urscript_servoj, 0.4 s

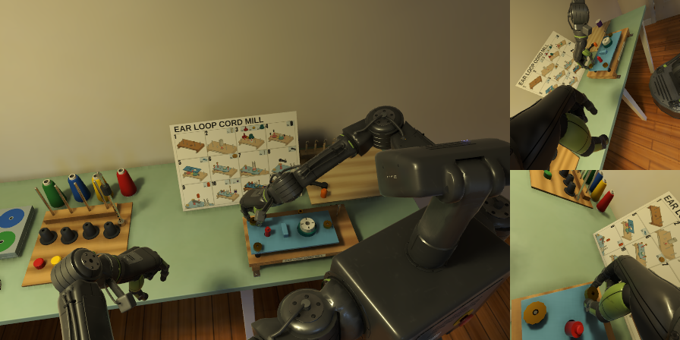R joints 95 6 -111 96 54 -56 80, 473 102 859, -1 1 -100, 89 45 0, 9, tips 16 30 124, 15 62 126, 7 45 63, -10 43 56, -22 42 51. L joints 75 99 -68 103 127 -80 -62, 332 431 997, -1 -1 -100, -40 92 0, 25, tips 15 -19 125, 15 -74 125, 7 -44 74, -10 -41 66, -21 -39 60. Torso joints 381. Base. Camera -145 405 1770, 63 -32 -71, -48 -88 -3
servoj([1.6566, 0.1071, -1.9400, 1.6673, 0.9428, -0.9710, 1.4013]) # right
rq_move(231) # right
set_thumb([0.016, 0.030, 0.124]) # right
set_index([0.015, 0.062, 0.126]) # right
set_middle([0.007, 0.045, 0.063]) # right
set_ring([-0.010, 0.043, 0.056]) # right
set_little([-0.022, 0.042, 0.051]) # right
servoj([1.3163, 1.7254, -1.1783, 1.7935, 2.2128, -1.3949, -1.0876]) # left
rq_move(188) # left
set_thumb([0.015, -0.019, 0.125]) # left
set_index([0.015, -0.074, 0.125]) # left
set_middle([0.007, -0.044, 0.074]) # left
set_ring([-0.010, -0.041, 0.066]) # left
set_little([-0.021, -0.039, 0.060]) # left
set_torso([0.381])
set_base([0.000, 0.000, 0.0000])

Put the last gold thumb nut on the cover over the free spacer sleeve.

servoj([1.4451, -0.1232, -1.7028, 1.4243, 0.8800, -1.7022, 1.9862]) # right
rq_move(255) # right
set_thumb([0.019, 0.046, 0.119]) # right
set_index([0.018, 0.046, 0.121]) # right
set_middle([0.006, 0.045, 0.063]) # right
set_ring([-0.010, 0.044, 0.056]) # right
servoj([1.3177, 1.7218, -1.1745, 1.7893, 2.2124, -1.4003, -1.0848]) # left
rq_move(189) # left
set_thumb([0.015, -0.019, 0.124]) # left
set_ring([-0.010, -0.040, 0.065]) # left
set_little([-0.022, -0.039, 0.059]) # left
set_torso([0.379])
set_base([0.000, 0.000, -0.0003])
